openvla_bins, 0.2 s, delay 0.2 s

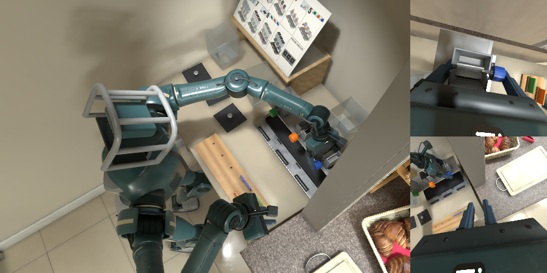R 177 223 929, 64 19 74, 26 86 -45, 20. L 448 86 1254, 32 73 60, -86 49 -13, 103. Base. Camera 1392, -11 -42 -90

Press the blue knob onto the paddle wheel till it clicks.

128 128 128 128 128 128 47 129 128 128 128 128 128 146 128 128 128
